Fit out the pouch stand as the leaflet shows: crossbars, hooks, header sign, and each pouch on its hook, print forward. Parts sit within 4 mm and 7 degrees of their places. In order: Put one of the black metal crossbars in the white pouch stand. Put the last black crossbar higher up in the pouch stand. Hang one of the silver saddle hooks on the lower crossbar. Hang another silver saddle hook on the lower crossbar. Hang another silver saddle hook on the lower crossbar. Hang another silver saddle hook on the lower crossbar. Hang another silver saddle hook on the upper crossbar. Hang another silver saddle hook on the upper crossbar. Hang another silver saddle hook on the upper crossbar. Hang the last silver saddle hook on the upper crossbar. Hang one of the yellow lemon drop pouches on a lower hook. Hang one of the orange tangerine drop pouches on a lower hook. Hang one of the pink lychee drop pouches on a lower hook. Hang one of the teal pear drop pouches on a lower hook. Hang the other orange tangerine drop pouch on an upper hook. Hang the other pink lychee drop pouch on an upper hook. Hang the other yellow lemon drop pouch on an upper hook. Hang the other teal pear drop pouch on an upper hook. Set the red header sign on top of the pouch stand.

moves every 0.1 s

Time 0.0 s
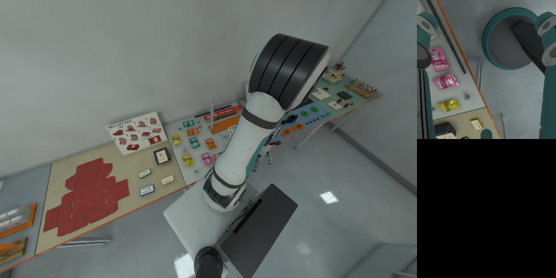C555 R569682345501600499426500433158t500410647i585472647m553573647r447573647l415472647e534532306

hold
Ri502499499l498499499
Ri510497495l490497495
Ri519494490l481494490
Ri518494489l482494489
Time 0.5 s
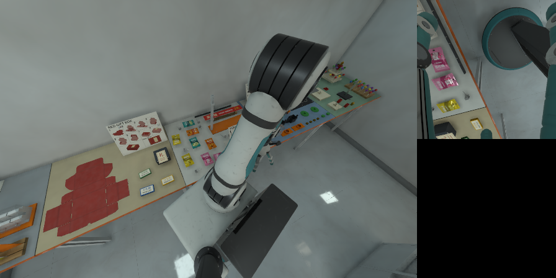C555 R569682345501600499426500433158t500410647i595469642m553573647r447573647l405469642e534532306

Ri517495487l483495487
hold
Ri509497492l491497492
hold
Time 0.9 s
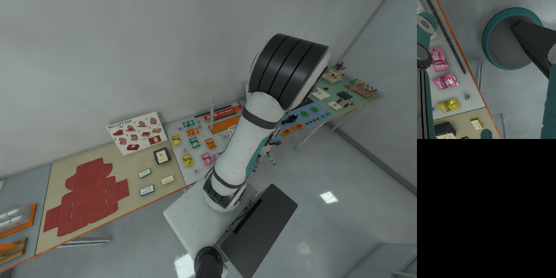C555 R569682345501600499426500433158t500410647i610464632m553573647r447573647l390464632e534532306

Ri504498496l496498496
R496502505500505501500t500504500m498497500r502497500
R490505513500512502500t500507500m496494500r504494500
R481509523499521503500t500510500m494492500r506492500
